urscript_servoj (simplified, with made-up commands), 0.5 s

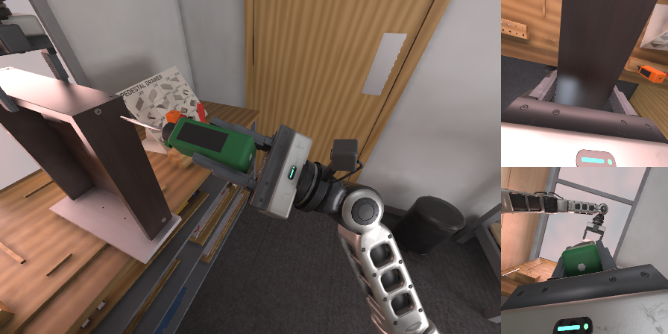R joints 6 11 -20 138 82 -41 -72, 335 21 399, 28 89 36, 75 -44 49, 42. L joints 120 41 -108 56 -75 104 -106, 536 361 399, 2 4 -100, 87 -49 0, 87. Torso joints 479. Base. Camera 124 -9 540, 75 -8 -66, -10 -99 0
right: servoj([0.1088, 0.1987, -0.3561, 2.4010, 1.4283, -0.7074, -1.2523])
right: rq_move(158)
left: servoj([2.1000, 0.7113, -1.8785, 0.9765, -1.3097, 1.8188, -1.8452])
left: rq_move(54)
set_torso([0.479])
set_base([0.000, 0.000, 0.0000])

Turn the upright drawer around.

right: servoj([0.0608, 0.2408, -0.3020, 2.4467, 1.5012, -0.7142, -1.2843])
right: rq_move(181)
left: servoj([2.1343, 0.6819, -1.8703, 0.9252, -1.3050, 1.8687, -1.8597])
left: rq_move(101)
set_base([0.000, 0.000, 0.0003])
